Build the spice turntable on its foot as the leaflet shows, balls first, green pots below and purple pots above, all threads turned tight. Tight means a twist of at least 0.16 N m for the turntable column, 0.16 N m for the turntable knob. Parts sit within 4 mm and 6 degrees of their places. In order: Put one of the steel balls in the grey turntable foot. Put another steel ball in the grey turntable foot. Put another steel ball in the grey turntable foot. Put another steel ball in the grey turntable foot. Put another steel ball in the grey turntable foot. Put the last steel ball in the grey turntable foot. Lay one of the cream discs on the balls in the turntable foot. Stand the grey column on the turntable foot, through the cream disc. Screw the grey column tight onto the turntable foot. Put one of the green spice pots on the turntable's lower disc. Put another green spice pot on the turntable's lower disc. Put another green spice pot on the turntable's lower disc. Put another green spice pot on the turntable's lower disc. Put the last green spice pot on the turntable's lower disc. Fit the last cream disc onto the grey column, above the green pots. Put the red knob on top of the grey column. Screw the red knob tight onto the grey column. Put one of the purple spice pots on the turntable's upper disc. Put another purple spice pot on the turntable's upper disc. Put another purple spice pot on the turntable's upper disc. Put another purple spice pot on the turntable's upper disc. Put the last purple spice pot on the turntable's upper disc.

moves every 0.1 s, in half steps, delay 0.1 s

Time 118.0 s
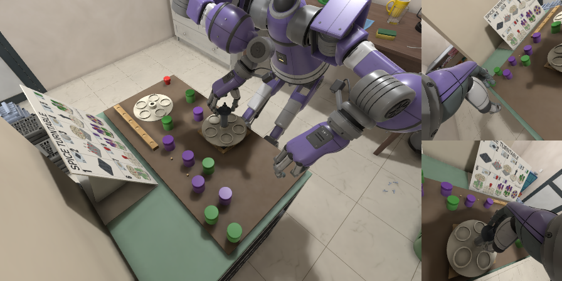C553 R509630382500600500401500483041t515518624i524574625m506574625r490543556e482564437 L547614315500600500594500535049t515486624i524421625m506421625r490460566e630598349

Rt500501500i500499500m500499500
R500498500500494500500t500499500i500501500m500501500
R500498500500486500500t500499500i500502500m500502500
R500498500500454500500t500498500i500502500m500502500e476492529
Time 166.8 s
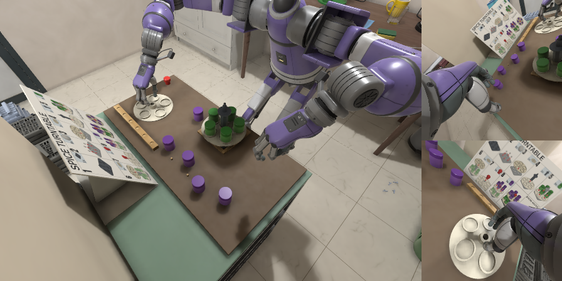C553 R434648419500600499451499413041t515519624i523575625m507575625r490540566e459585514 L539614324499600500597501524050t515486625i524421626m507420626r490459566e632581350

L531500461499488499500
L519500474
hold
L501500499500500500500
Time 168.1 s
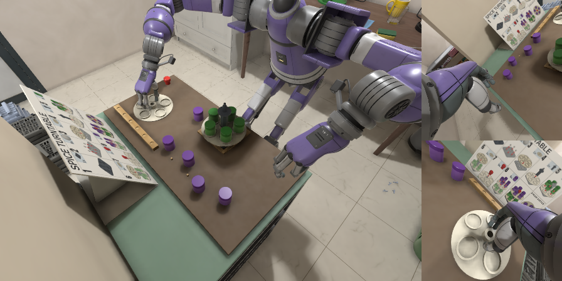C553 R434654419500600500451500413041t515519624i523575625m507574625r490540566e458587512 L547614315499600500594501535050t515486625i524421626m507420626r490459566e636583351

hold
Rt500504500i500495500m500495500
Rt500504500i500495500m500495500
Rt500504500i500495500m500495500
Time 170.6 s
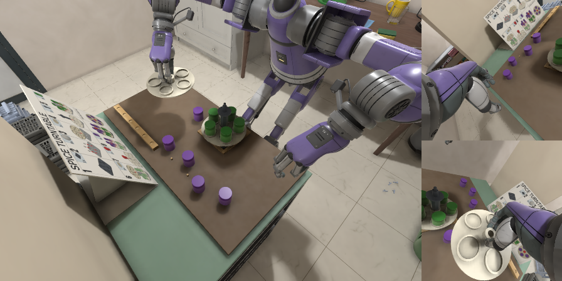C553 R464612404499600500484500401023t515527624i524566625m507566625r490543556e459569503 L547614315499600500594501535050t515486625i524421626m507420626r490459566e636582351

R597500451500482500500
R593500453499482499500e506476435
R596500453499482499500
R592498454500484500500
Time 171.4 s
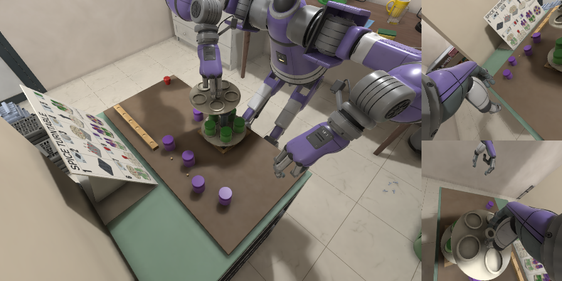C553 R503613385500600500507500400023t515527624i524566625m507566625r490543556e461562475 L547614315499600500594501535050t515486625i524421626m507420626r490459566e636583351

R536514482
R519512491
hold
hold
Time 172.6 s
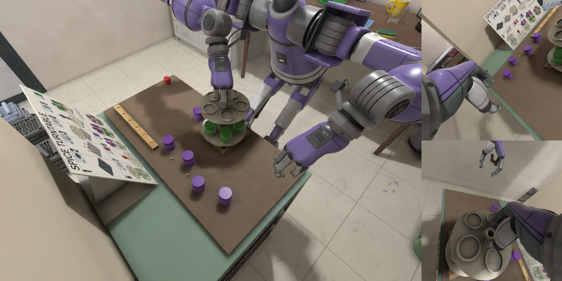C553 R509620382500600499508499400023t515527624i524566625m507566625r490543556e463563468 L547614315499600500594501535050t515486625i524421626m507420626r490459566e636583351

R500520500
R500518500
R500516500
R500510500
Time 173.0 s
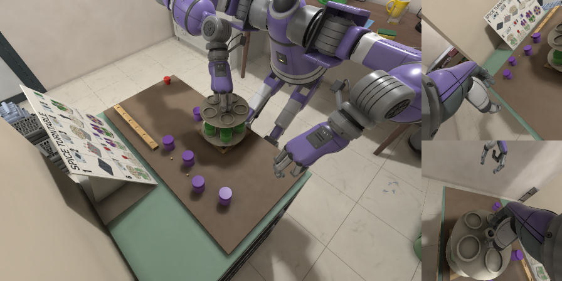C553 R509624382500600499508499400023t515527624i524566625m507566625r490543556e462566467 L547614315499600500594501535050t515486625i524421626m507420626r490459566e636583351

R500506500
R500504500
Re501492501
hold
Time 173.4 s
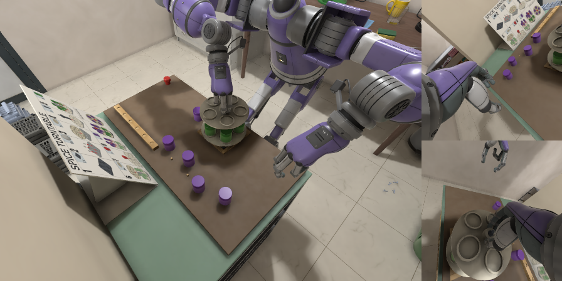C553 R509625382500600499508499400023t515527624i524566625m507566625r490543556e462567467 L547614315499600500594501535050t515486625i524421626m507420626r490459566e636583351

hold
R500500500500502500500t502512497i499493498m500494498
R500496500t501504499i500498499m500498499
R500476500t500499500i500501500m500501500
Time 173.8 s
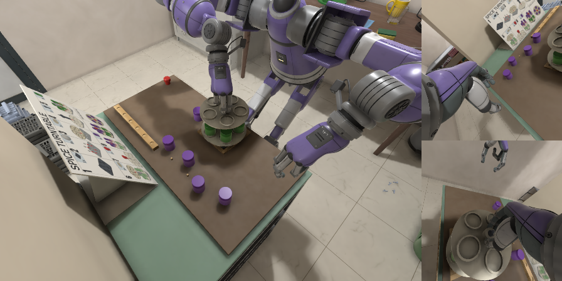C553 R509625382500600499507499400024t515527624i524566625m507566625r490543556e462566467 L547614315499600500594501535050t515486625i524421626m507420626r490459566e636583351

R496452504500498500500t500499500i500502500
R478440526500488500500t500499500i500502500m500502500
R459442550500476500500t499500500i499500500m500500499
R443462570500466500500t500495500i500505500m500506500r500499504
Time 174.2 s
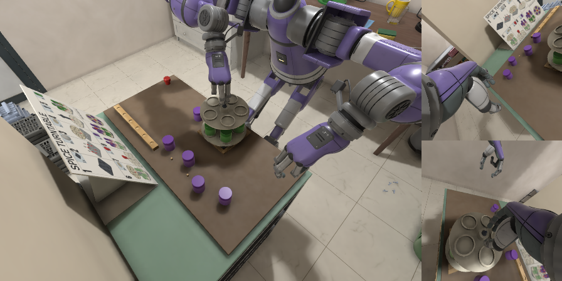C553 R506616385499600499513499401027t515526624i524568625m507568625r490543556e462563471 L547614315499600500594501535050t515486625i524421626m507420626r490459566e636583351

R435480582500460500500t500492500i500508500m500508500r500499505e476536606 L500500500
R430494587500456500500r500499505e484542600
R430500587503454500500m500504500r500499505e491544589
R431502586503452500500r500499505e497540577
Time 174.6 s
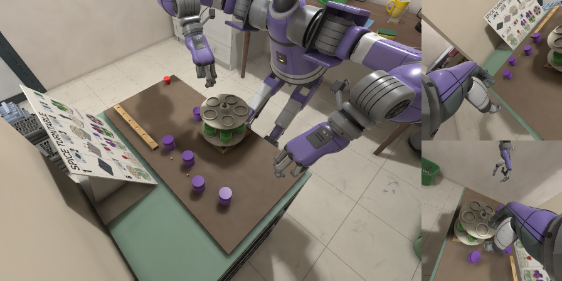C553 R492611402500600498541498409042t515518624i524576625m507575625r490542561e458569492 L547614315499600500594501535050t515486625i524421626m507420626r490459566e636583351

R428502589503450500500r500499504
R430502587503450500500
R431502586503450500500
R428502586503448500500
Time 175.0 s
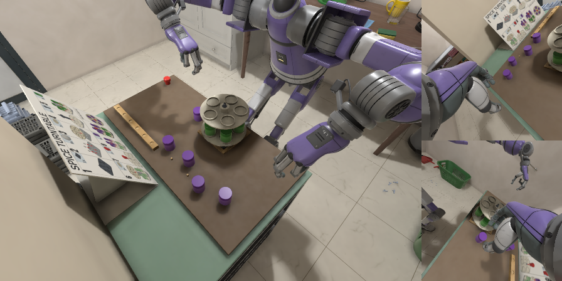C553 R478611421500600498570499429044t515517624i524576625m507576625r490540566e458577507 L547614315499600500594501535050t515486625i524421626m507420626r490459566e636583351

R431502586503448500500e505510521
R430502587503448500500e505504518
R430502587503450500500e503502511
R429506585503450500500
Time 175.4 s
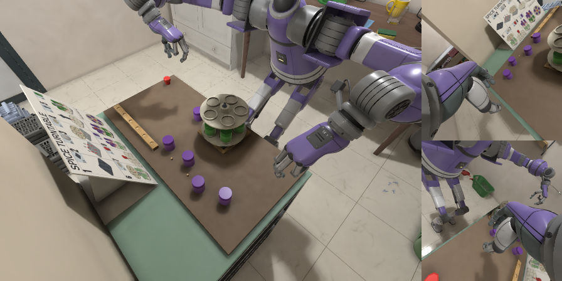C553 R463611439501600498592499460044t515517624i524576625m507576625r490540566e459580513 L547614315499600500594501535050t515486625i524421626m507420626r490459566e636583352

R432516582503450503500
R438542576503450503500
R451568561504454501500
R463592545504456501500
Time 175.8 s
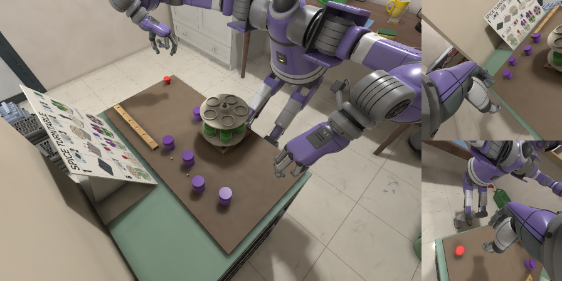C553 R450617455501600498600499494044t515517624i524576625m507576625r490540566e459583515 L547614315499600500594501535050t515486625i524421626m507420626r490459566e636583351

R477602528504458501500e497524492
R486598517501464501500e495520487
R493582507501472501500
R497568506501482501500
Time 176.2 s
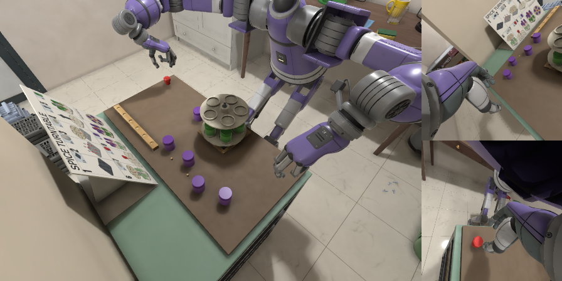C553 R445637461501600499598499522044t515517624i524576625m507576625r490540566e458588513 L547614315499600500594501535050t515486625i524421626m507420626r490459566e636583352

R499550501
R499526501
hold
R500500500
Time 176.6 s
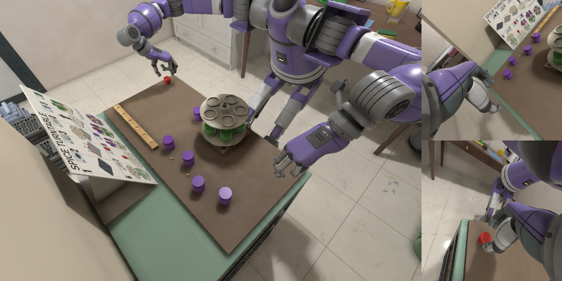C553 R445646461500600500596500527044t515517624i524576625m507576625r490540566e458591512 L547614315499600500594501535050t515486625i524421626m507420626r490459566e636582352

hold
R500502500
R500512500500498500500
R501524499
R501530499
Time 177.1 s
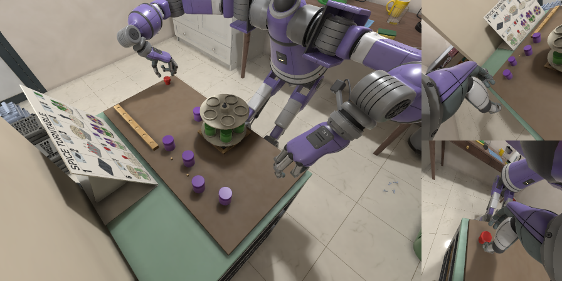C553 R445647461500600500596500528044t515517624i524576625m507576625r490540566e458592512 L547614315499600500594501535050t515486625i524421626m507420626r490459566e636582352

R501530501
R500520500499500501500
R500512500
R500506500
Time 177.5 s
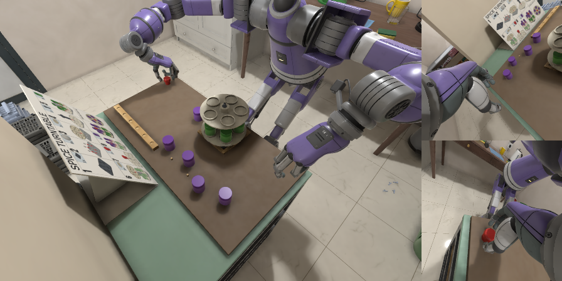C553 R445653461500600500596500528044t515517624i524576625m507576625r490540566e458594511 L547614315499600500594501535050t515486625i524421626m507420626r490459566e636582352

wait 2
Rt500502500i500498500m500498500
Rt500505500i500496500m500495500
Ri500496500
Ri500496500m500496500
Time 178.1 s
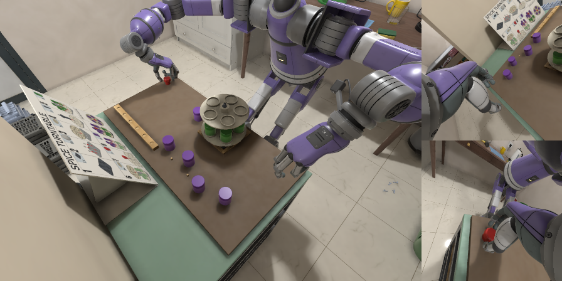C553 R445653461500600500596500528040t515519624i524575625m507574625r490540566e458594512 L547614315499600500594501535050t515486625i524421626m507420626r490459566e636582352

Rt500503500i500496500m500496500
Ri500496500m500496500
Rt500503500i500496500m500496500
Rt500499500i500496500m500498500
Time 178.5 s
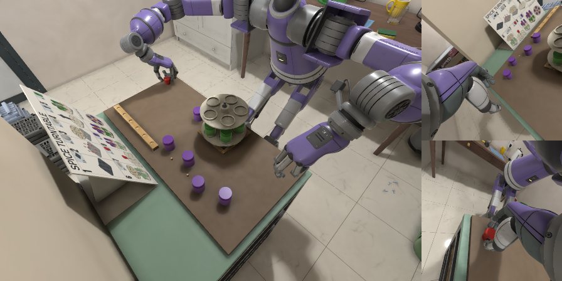C553 R445653461500600500596500528031t515523624i524570625m507569625r490540566e458594512 L547614315499600500594501535050t515486625i524421626m507420626r490459566e636582352

Ri500496500m500501500
Rt500501500i500501500m500499500
Rt501509499i500499500m499496499r500500499
Rt501515497i499496499m499493498r500500497
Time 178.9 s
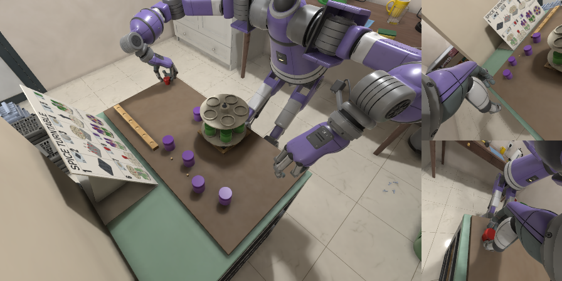C553 R445653461500600500596500528031t515521624i524567625m507568625r490540566e458594512 L547614315499600500594501535050t515486625i524421626m507420626r490459566e636582352

Rt500508498i499497499m500496498
Rt500508498i499495499m500495498r500500497
Rt500510498m500494498r500500497
Rt500512498i499494499
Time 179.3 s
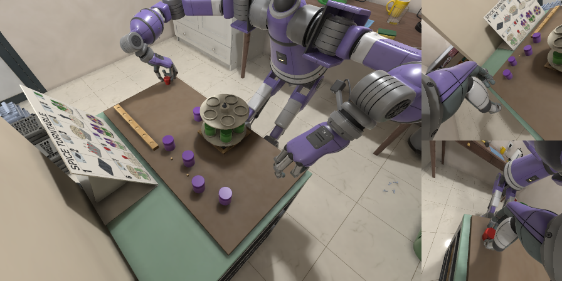C553 R445653461500600500596500528028t515524624i523567625m506567625r490540563e458594512 L547614315499600500594501535050t515486625i524421626m507420626r490459566e636582352

Rm500493498r500500497
Rt501513497i499493498m500492498r500501497
hold
Rt501514497r500501498
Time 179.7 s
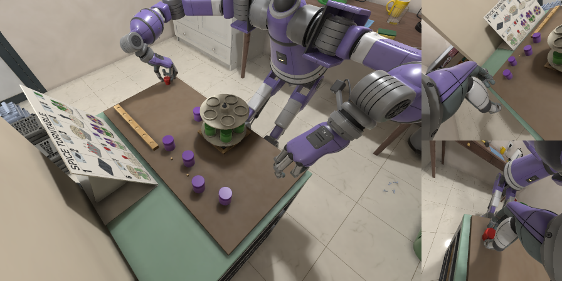C553 R445653461500600500596500528027t515524624i523567625m506567625r490541559e458594512 L547614315499600500594501535050t515486625i524421626m507420626r490459566e636582352

Rr500501498
Rt501515496
Rm500492497r500501499
R500496500t501516496
R500478500i499493498
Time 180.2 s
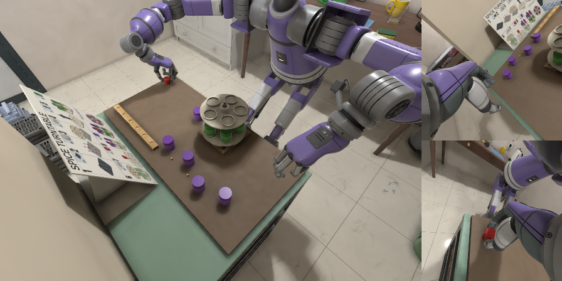C553 R445653461500600500596500528027t515524624i523566625m506567625r490543556e458594512 L547614315499600500594501535050t515486625i524421626m507420626r490459566e636582352

R500456500500502500500m500491497
R501430499500504500500t501517496i499492498e500474506
R504412496500508500500e500468506
R507398490501512499500e502466504
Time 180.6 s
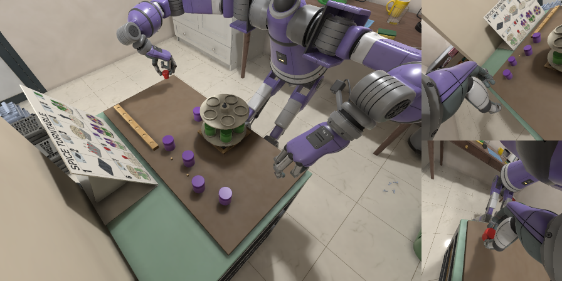C553 R445642461500600499596501526027t515524624i523566625m507567625r490543556e458591512 L547614315499600500594501535050t515486625i524421626m507420626r490459566e636582352

R514396483501516499500t501518496e500464497
R522398471500516500500e500464492
R534410458500516500500e497468483
R549434442501518499500e498474473
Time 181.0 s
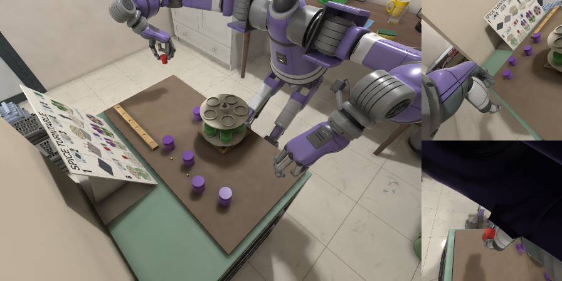C553 R449620456499600499599501515027t515525624i524566625m507567625r490543556e458584512 L547614315499600500594501535050t515486625i524421626m507420626r490459566e636583351

R560462427500520497500e495482468
R565484418500520497500e494488465
R569496414499520499500
R569502414500520500500
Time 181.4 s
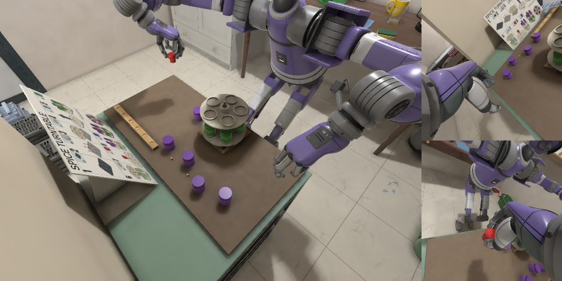C553 R461613441500600500600500501027t515525624i524566625m507567625r490543556e457579505 L547614315499600500594500535050t515486625i524421626m507420626r490459566e636583351

R570502413499520499500
R570502413499520499500e498488449
R568502415499520499500
R569500414497520500500
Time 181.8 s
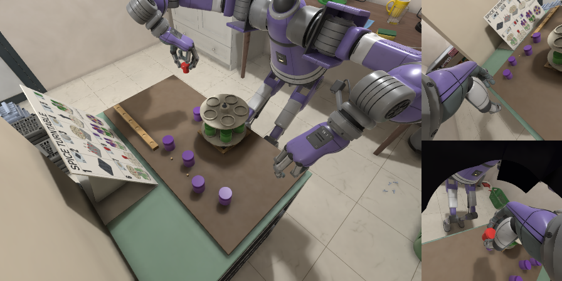C553 R476613423500600501599500487027t515525624i524566625m507567625r490543556e456577495 L547614315500600500594500535050t515486625i524421626m507420626r490459566e636583351

R568500413497518500500
R569502411499518499500e509484432
R569502414499518499500
R568502415497518500500
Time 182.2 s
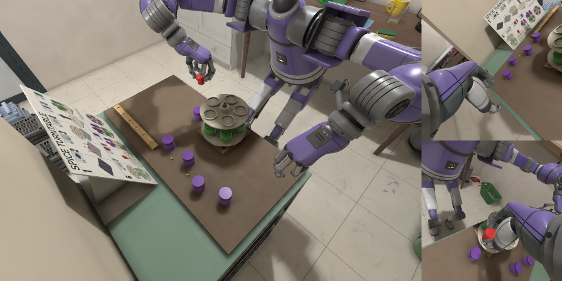C553 R491613405500600501596500474027t515525624i524566625m507567625r490543556e457575480 L547614315499600500594501535050t515486625i524421626m507420626r490459566e636583351

R566504417497516500500
R558502426497514500500e522488436
R549502436497510500500e523484443
R539502449497506500500
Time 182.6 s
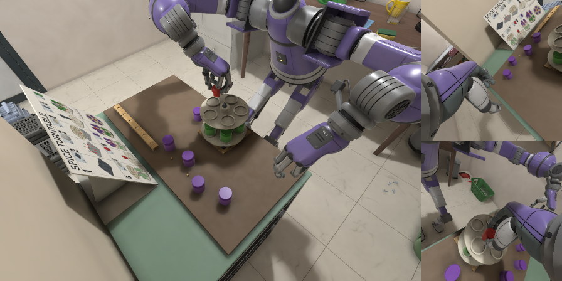C553 R504613388500600501593500463027t515525624i524566625m507567625r490543556e461572466 L547614314500600500594500535050t515486625i524421626m507420626r490459566e636583351

R528500461
R513500480
R505500494
hold
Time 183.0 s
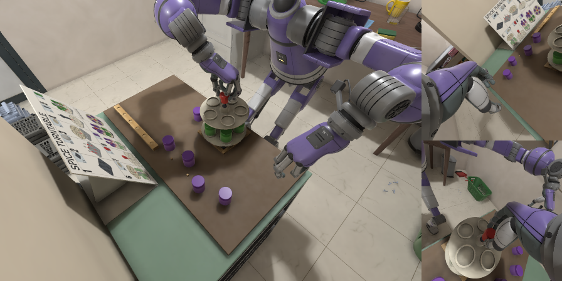C553 R509613382500600500592500462027t515525624i524566625m507567625r490543556e465571458 L547614314499600500594501535050t515486625i524421626m507420626r490459566e636582351

hold
R499506499
R499512499499500501500
R500514500
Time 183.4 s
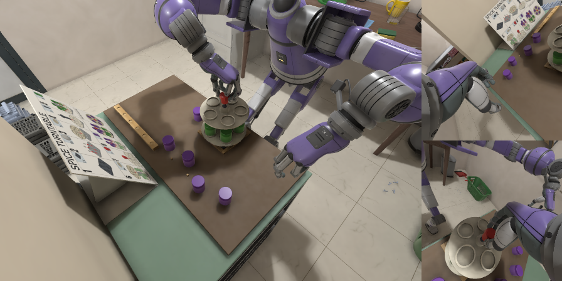C553 R509614382500600499592500462027t515525624i524566625m507567625r490543556e464571458 L547614315499600500594501535050t515486625i524421626m507420626r490459566e636582351

R501512501
R500510500
R499508499
hold
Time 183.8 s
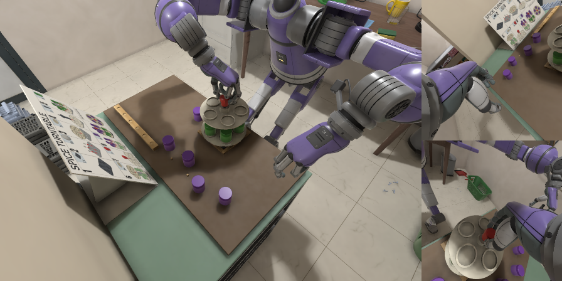C553 R509616382500600499592500462027t515525624i524566625m507567625r490543556e464573458 L547614315499600500594501535050t515486625i524421626m507420626r490459566e636582352

R500502500
hold
hold
R500502500501524499500t500520494i499491498m499489496
R499502499501550499500e491472536
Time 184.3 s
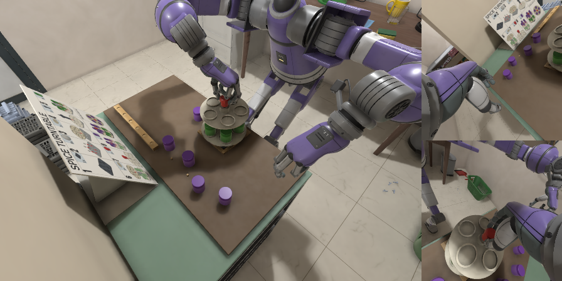C553 R509617382500600499592500462027t515525624i524566625m507567625r490543556e464573458 L547614315499600500594501535050t515486625i524421626m507420626r490459566e636582352

R500502500503574500500
R499502499501586501500t501520494
R499502499500588500500e518416539
R499502501499584499500
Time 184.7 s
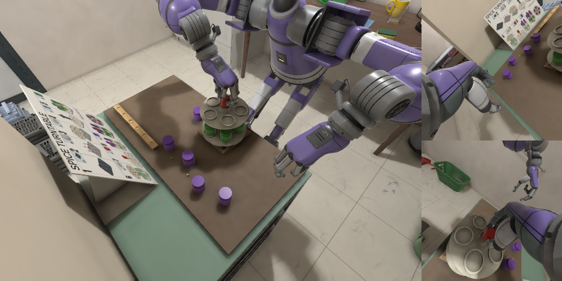C553 R509617381499600501564501423026t514525624i524566625m506567625r490543556e463564466 L547614315499600500594501535050t515486625i524421626m507420626r490459566e636583352

R499502501499580499500
R499502501500580500500e532446495
R499502501501580499500e516486480
R500502500500584500500e506512464
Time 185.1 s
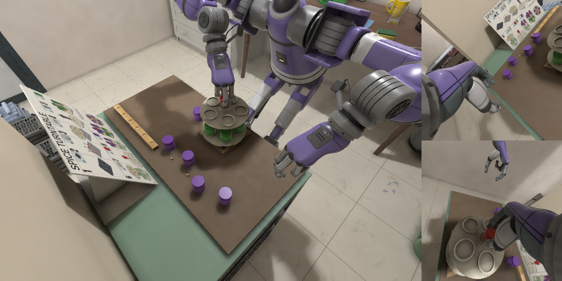C553 R509617382500600500511500401026t514525624i524566625m506567625r490543556e471547469 L547614315499600500594501535050t515486625i524421626m507420626r490459566e636583351

R500502500501596501500e505530442
R500502500501606501500e513544419
R499502499500612500500e531532411
R499502501500612500500
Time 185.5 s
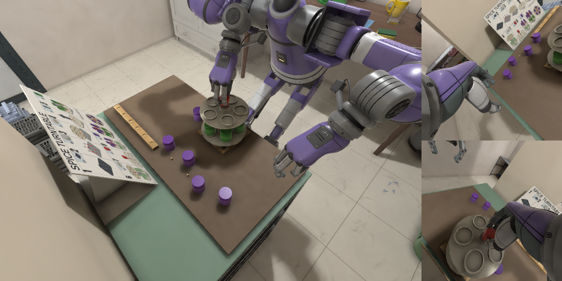C553 R509617381500600500446500416026t514525624i524566625m506567625r490543556e472553458 L547614315499600500594501535050t515486625i524421626m507420626r490459566e636582351

R500502503503612500500t503520494i498491497
R501502501503612500500e569498425
R500502500501610501500e557522430
R501502501501602501500
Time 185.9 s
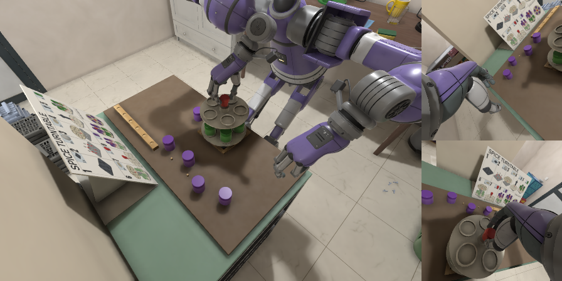C553 R509617381501600499401501483026t515525624i524566625m506567625r490543556e484553441 L547614315499600500594500535050t515486625i524421626m507420626r490459566e636583351

R501502501500566500500
R501502501500524500500
hold
hold
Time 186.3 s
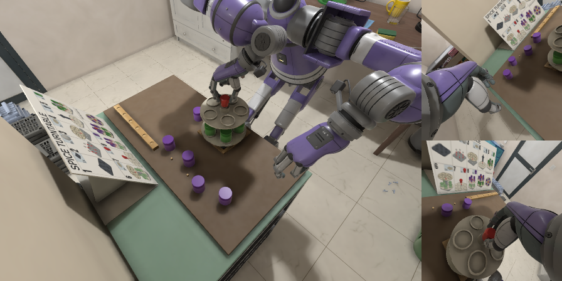C553 R509617381500600499405500532026t515525624i524566625m506567625r490543556e490558433 L547614314499600500594501535050t515486625i524421626m507420626r490459566e636583351

Rt501515496i499493498m500492497
Rt500505499i500498499m500497499
R500502500500494500500t500499500i500501500m500501500
R500502500500484500500t500499500i500501500m500501500
R500500500500452500500t500498500i500502500m500502500
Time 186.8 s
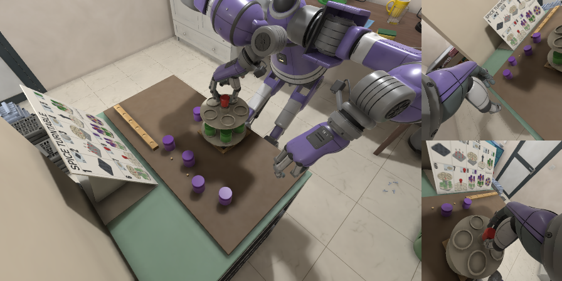C553 R509617382500600500405500531028t516524624i524567625m506567625r490543556e490558433 L547614315499600500594501535050t515486625i524421626m507420626r490459566e636583351

R500500500500418500500t499498500i500502500m500502500e462480544
R499500501499400499500t499495500i500506500m500507500r500499501
R500500503501394499500i500506500r500499505e442492566
R500500500500396500500t500497500r500498506
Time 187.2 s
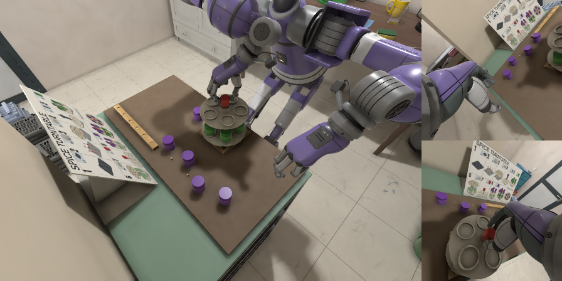C553 R509617382500600500402500480034t515521624i524570625m506571625r490543556e483555441 L547614315499600500594501535050t515486625i524421626m507420626r490459566e636583351

R500498500499396499500r500498506
R500498500500398497500r500499505e436530577
R499500499499398499500
R500500500499396499500r500500502
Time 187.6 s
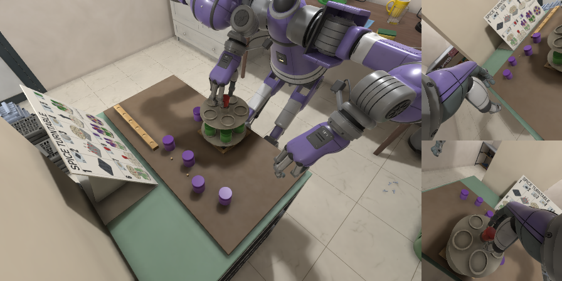C553 R509617382500600501443501418042t515518624i524575625m506575625r490540563e470559456 L547614315499600500594501535050t515486625i524421626m507420626r490459566e636583351

R499500501499396499500r500500501e461546557
R497500500500398497500
R497498497500404497500
R498500496500406497500
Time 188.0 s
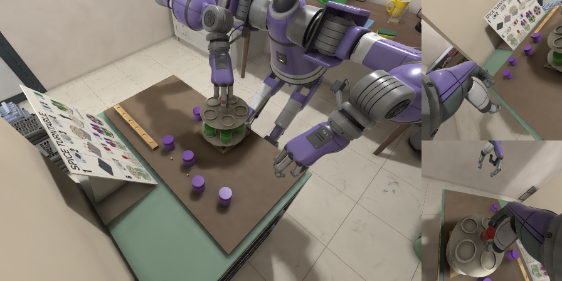C553 R509617382499600501515501401042t515518624i524575625m506575625r490540566e462568467 L547614315499600500594501535050t515486625i524421626m507420626r490459566e636583351

R500500497499406499500
R499500499500402500500
R499500499500400500500
R501502499501396499500
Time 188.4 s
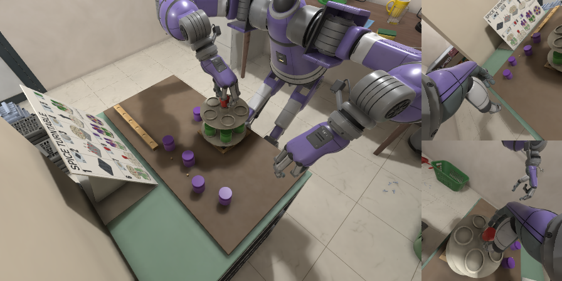C553 R509617382499600500575501434042t515518624i524575625m506575625r490540566e461580462 L547614315499600500594501535050t515486625i524421626m507420626r490459566e636583351

R503502500501394499500m500499500
R500500500500396500500t500505500i500496500m500495500e552502415
R500500500501394501500
R500498500500416503500i500496500m500495500e554484433
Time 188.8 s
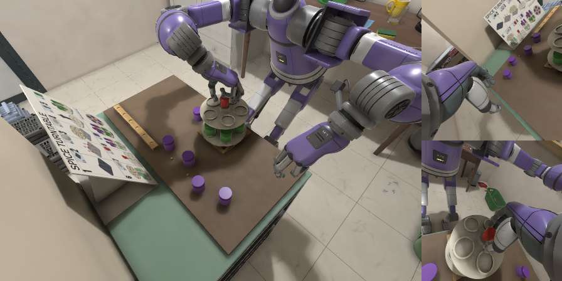C553 R509617382501600500600499504040t515519624i524574625m506574625r490540566e469585446 L547614315500600500594500535050t515486625i524421626m507420626r490459566e636583351

R503500500501452501500t500504500i500496500m500495500
Rt500504500i500496500m500495500e514484488
Rt500501500i500496500m500495500
R499500499500514503500t500499500i500496500m500500499
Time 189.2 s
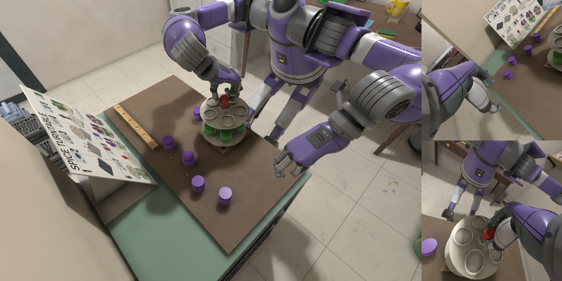C553 R509617382501600500590499543030t515523624i524569625m506568626r490540566e476583437 L547614315499600500594501535050t515486625i524421626m507420626r490459566e636582351

R500502500500536503500i500496500m500500499e475498526
R497500500500566500500t500508499i499499500m500496499
R497500500500592500500t501516497i499495499m500492498r500500498
R497500500500608500500t502523494i498491497m500488496r500500497
